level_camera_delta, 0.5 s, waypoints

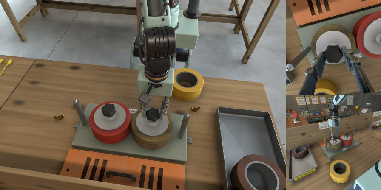R 39 562 385, 0 100 0, -99 0 13, 47. Base. Camera 729, 1 77 63, 100 -1 0

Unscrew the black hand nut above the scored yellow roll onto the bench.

R501480502500500500489 B500500500
